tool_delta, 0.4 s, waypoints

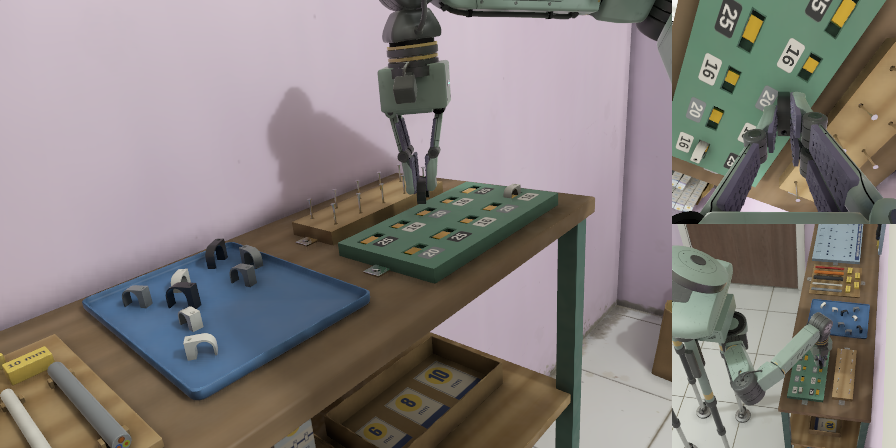R 92 198 706, 0 100 -1, -96 0 29, 11. Base. Camera 268, -4 33 94, 99 13 0

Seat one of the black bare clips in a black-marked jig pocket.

R405452502500499551495 B500500500
